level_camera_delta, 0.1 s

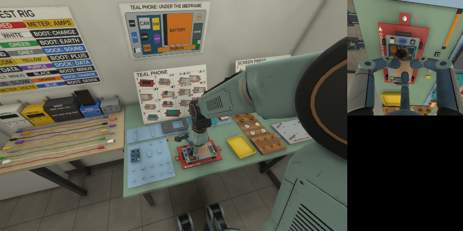R 102 542 316, 2 100 0, 18 -1 98, 23, tips 0 -19 133, 17 10 132, -17 10 133. Base. Head -14 46. Camera 1396, 0 72 70, 100 0 0

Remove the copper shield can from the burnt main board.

R486503474499510500501t500500500i500500500m500500500
